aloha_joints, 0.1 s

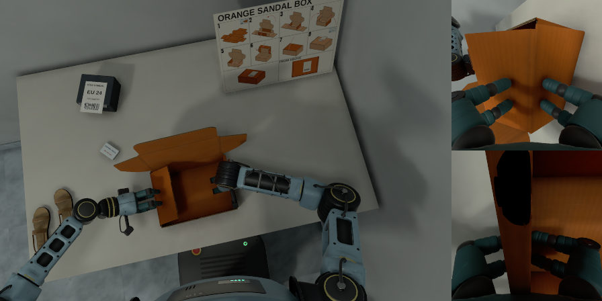R joints 46 27 -79 100 48 -88 -26, 381 -71 13, 1 -5 -100, -11 99 -5, 6, tips 19 -10 105, 19 12 106, -19 12 106, -19 -10 105. L joints 0 70 -36 111 126 -44 -93, 351 162 95, 10 -86 -50, -6 50 -87, 41, tips 19 29 113, 19 -29 113, -19 -29 113, -19 29 113. Torso joints 721. Base. Camera 251 -38 1118, 22 -3 -98, -13 -99 0
[-0.005, 1.225, -0.630, 1.941, 2.200, -0.760, -1.627, 0.37, 0.019, 0.029, 0.113, 0.019, -0.029, 0.113, -0.019, -0.029, 0.113, -0.019, 0.029, 0.113, 0.798, 0.476, -1.387, 1.740, 0.844, -1.541, -0.457, 0.05, 0.019, -0.010, 0.105, 0.019, 0.012, 0.106, -0.019, 0.012, 0.106, -0.019, -0.010, 0.105, 0.721, 0.000, 0.000, 0.000]

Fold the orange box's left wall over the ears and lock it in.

[0.179, 1.260, -0.775, 2.069, 1.767, -0.736, -1.166, 0.37, 0.019, 0.028, 0.113, 0.019, -0.028, 0.113, -0.019, -0.029, 0.113, -0.019, 0.029, 0.112, 0.791, 0.470, -1.392, 1.725, 0.842, -1.530, -0.463, 0.00, 0.019, -0.007, 0.100, 0.019, 0.009, 0.105, -0.019, 0.009, 0.104, -0.019, -0.003, 0.099, 0.720, 0.000, 0.000, 0.000]
